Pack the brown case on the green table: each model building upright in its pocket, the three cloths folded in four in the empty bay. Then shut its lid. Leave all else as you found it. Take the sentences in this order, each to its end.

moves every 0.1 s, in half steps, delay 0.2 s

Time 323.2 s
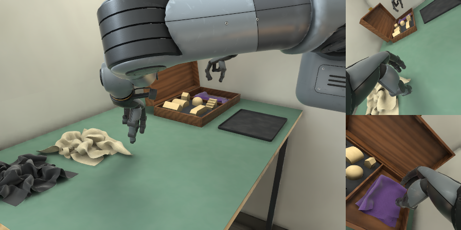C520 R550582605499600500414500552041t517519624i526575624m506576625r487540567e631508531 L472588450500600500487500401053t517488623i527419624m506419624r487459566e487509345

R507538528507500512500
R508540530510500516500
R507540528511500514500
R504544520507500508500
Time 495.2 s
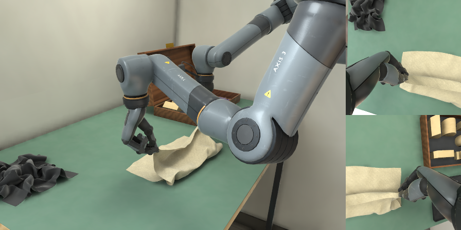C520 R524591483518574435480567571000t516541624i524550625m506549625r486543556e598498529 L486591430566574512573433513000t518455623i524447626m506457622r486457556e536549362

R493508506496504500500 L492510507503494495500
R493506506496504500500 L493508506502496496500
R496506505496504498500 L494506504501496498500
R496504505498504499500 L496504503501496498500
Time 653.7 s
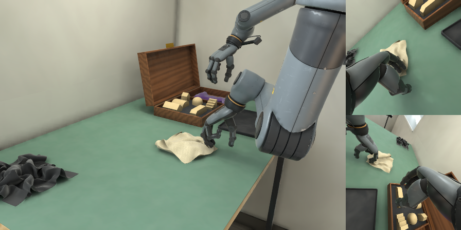C520 R545565533500600500411500454040t517519624i526575625m506575625r487540567e638468528 L540604471518598492589481460045t517483623i526422625m506422624r487460566e550552374

L485464489504514502500
L477478483505524503500m500499501
L473490478505530503500t500501500
L471494477505532503500
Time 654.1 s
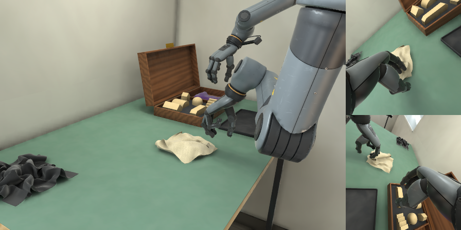C520 R545565533500600500411500454040t517519624i526575625m506575625r487540567e638468528 L538594470516598493587482455039t517480624i526425624m506425625r487460567e549552372

L472496476507532503500e457490451
L472496476507532503500
L470496475507532503500
L469496477507532503500
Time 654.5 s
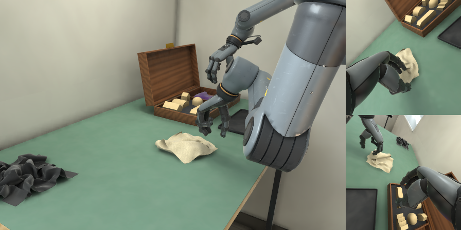C520 R545565533500600500411500454040t517519624i526575625m506575625r487540567e638468528 L532593465512599494575487435040t517481624i526425625m506425625r487460567e541551362

L470496475507532503500
L470496475507532503500
L472496476507532503500
L471496477507532503500
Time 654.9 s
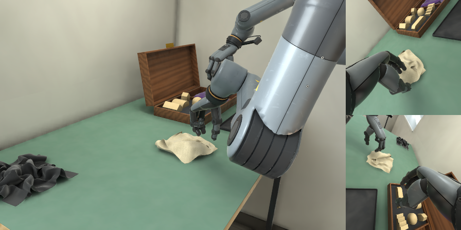C520 R545565533500600500411500454040t517519624i526575625m506575625r487540567e638468528 L525592460508600497557493418040t517481624i526425625m506425625r487460567e532547351

L469496477507532503500
L470498475505532503500
L470496475505532503500
L470496475507532503500e451448468
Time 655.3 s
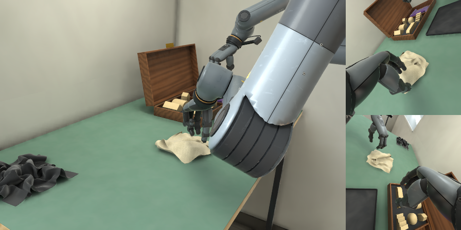C520 R545565533500600500411500454040t517519624i526575625m506575625r487540567e638468528 L519591455505600500535499406040t517481624i526425625m506425625r487460567e524540342

L470496475507532503500
L473496476505530503500
L475498477505528503500
L476498480505524503500
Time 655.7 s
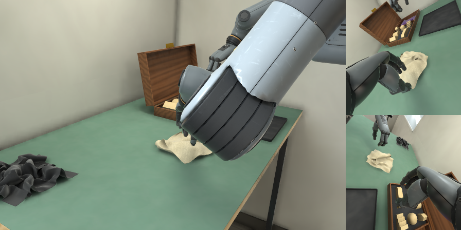C520 R545565533500600500411500454040t517519624i526575625m506575625r487540567e638468528 L512590449502600504511504401040t517481624i526425625m506425625r487460567e513530335

L479498484504520502500
L485498489504514502500
L490498493502510501500
L495498496500506500500
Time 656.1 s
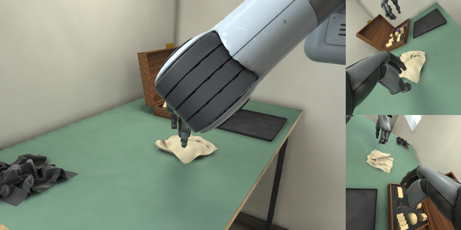C520 R545565533500600500411500454040t517519624i526575625m506575625r487540567e638468528 L507589445501600508492508401040t517481624i526425625m506425625r487460567e506520332

hold
hold
L503502499503496499500t500502500i500498500m500498500
L506504501504490500500t500503500i500497500
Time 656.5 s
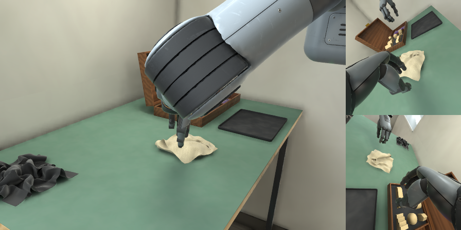C520 R545565533500600500411500454040t517519624i526575625m506575625r487540567e638468528 L505589444501600509488509401040t517481624i526425625m506425625r487460567e504517332

L509508504505484503500
L511510505507480503500
L513510506510476502500
L514512507512472503500
